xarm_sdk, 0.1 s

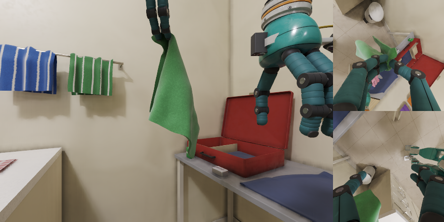R 433 -149 1097, 1 0 -100, -100 1 -1, 100, tips 0 -59 145, 12 58 147, -12 58 147. L 531 48 1294, 52 -6 -85, 85 -10 52, 0, tips 0 9 144, 12 -8 145, -12 -9 145. Base. Head 6 0. Camera 197 8 1110, 100 10 0, 10 -100 0
right.set_servo_cartesian([433.4, -149.3, 1097.0, -179.6, 0.2, -90.3])
right.set_gripper_position(673)
right.move_thumb(0.0, -59.2, 145.5)
right.move_index(11.5, 57.7, 146.5)
right.move_middle(-11.5, 57.8, 146.5)
left.set_servo_cartesian([531.2, 48.0, 1294.3, 148.4, 0.2, 83.2])
left.set_gripper_position(3)
left.move_thumb(0.0, 9.0, 144.2)
left.move_index(11.5, -8.3, 145.5)
left.move_middle(-11.5, -8.7, 145.3)
base.move(0.0, 0.0, 0.0)
head.move(5.6, 0.0)

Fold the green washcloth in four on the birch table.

right.set_servo_cartesian([434.2, -148.8, 1096.8, -179.7, 0.1, -90.3])
right.set_gripper_position(677)
right.move_thumb(0.0, -58.5, 145.8)
right.move_index(11.5, 57.5, 146.5)
right.move_middle(-11.5, 57.9, 146.5)
left.set_servo_cartesian([532.2, 48.7, 1293.9, 148.4, 0.3, 83.2])
left.set_gripper_position(0)
left.move_thumb(0.0, -1.9, 138.5)
left.move_index(11.5, 0.2, 142.1)
left.move_middle(-11.5, 0.3, 141.3)
base.move(0.2, -6.5, -0.7)
